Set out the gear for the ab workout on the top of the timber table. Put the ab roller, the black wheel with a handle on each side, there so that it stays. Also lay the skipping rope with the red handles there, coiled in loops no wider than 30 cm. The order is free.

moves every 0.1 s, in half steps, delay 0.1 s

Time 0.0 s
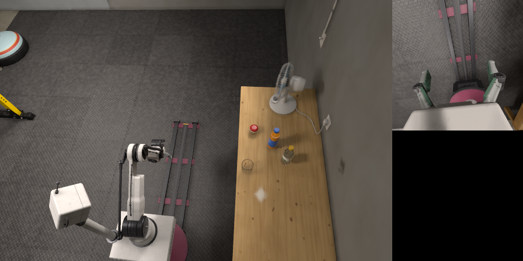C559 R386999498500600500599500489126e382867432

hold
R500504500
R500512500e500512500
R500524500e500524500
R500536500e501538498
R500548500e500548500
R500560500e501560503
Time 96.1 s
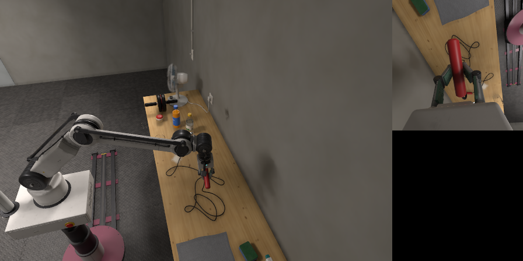C542 R515755434508600500401508491020e385669431

R460554483501502506500
R479528490
hold
hold
hold
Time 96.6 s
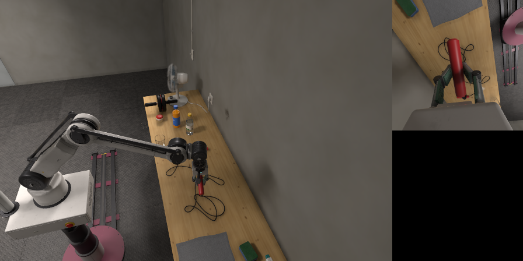C542 R510761432505600500401505491020e384668430

R487526483498502502500
R473554469497504504500
R463576453495506503500
R467580446493508503500
R476580441491508503500
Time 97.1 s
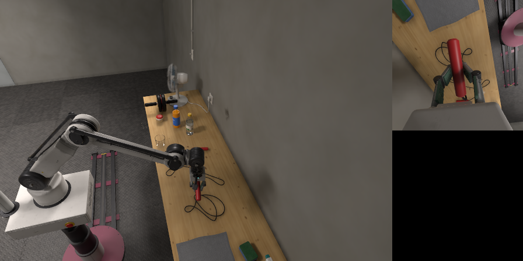C542 R506772425504600498400504494020e384668428

R486580437489506502500
R499580433490502500500
R510578433488496498500
R523574435487486496500
R537572437485476493500
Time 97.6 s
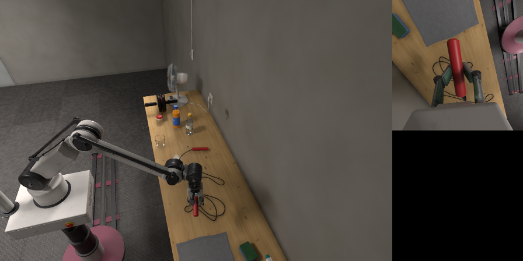C542 R505789412504599490400504494020e389674424

R555566442485466491500
R567560451486456489500
R579554463486446489500
R588550472486440489500
R593544488484434487500
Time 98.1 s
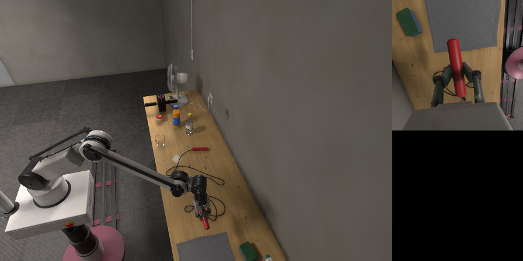C542 R519802402515597483408508462020e398687421

R597540500484432485500
R597538515484428485500
R595536528484426485500
R590536542484424485500
R584532555484422485500
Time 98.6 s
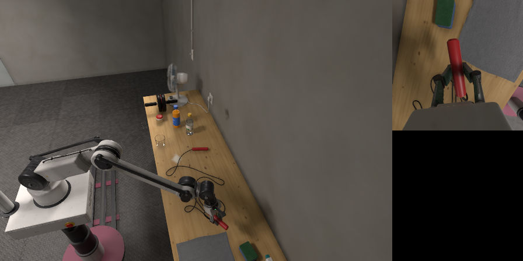C542 R540811404533593485440508420020e405701422

R576530566484420485500
R568530577484418485500
R554528584484418485500
R542526588482420485500
R527526592482422485500
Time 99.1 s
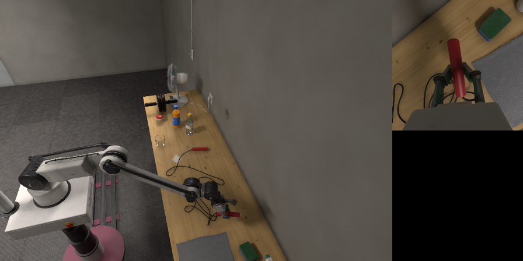C542 R553817420547588498495500400020e409711425

R515526592482422487500
R503528590483424491500
R493528586482426497500
R482530582484428501500
R474530579483430505500
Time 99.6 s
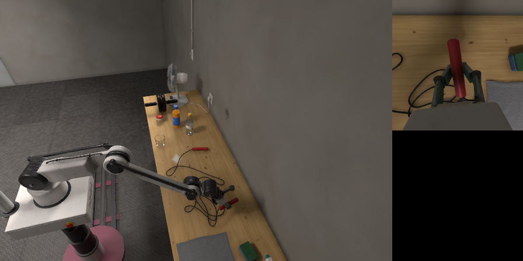C542 R554823439549586513548486414020e410716430

R468532570484432509500
R463530565484434511500
R458530558486434512500
R450530552486434510500
R446528545488434508500
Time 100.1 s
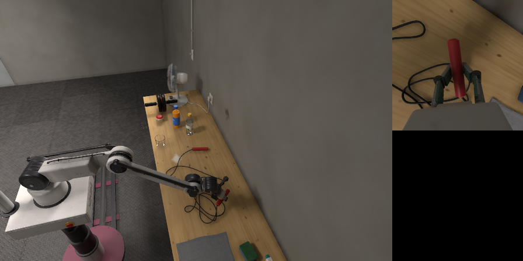C542 R546830452534591523584482449020e411720433

R443526539488434508500
R442524531488434508500
R441524524488434508500
R440524516488436508500
R439522510490436509500
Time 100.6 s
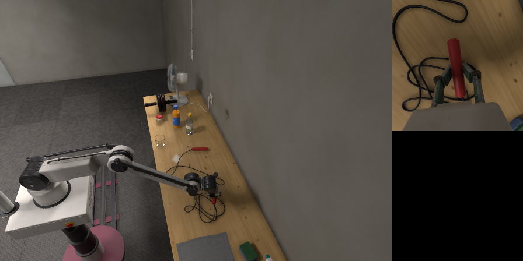C542 R533835459516595527599484496020e412721435

R441520502490436509500
R444520496490434509500
R447518491490434509500
R448516485492434511500
R453514478494434511500
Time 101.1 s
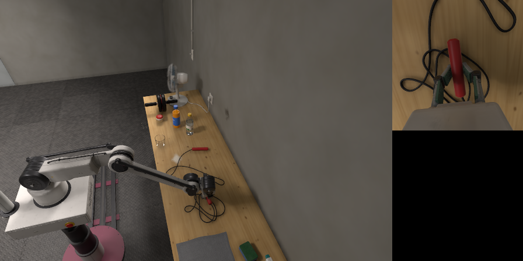C542 R521839458498597524590491543020e412722436

R458512472494434511500
R465510468494432509500
R469508466496434510500
R475506469497442508500
R482504475499454508500
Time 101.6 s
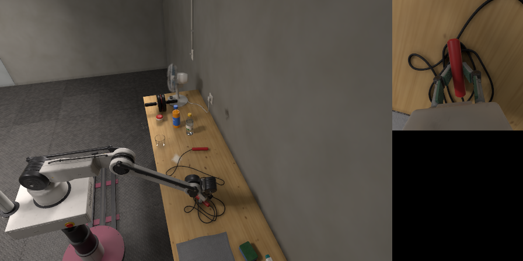C542 R514842452482597516560498580020e413727435

R489502484499470504500
hold
hold
hold
hold
R500500500500500500526
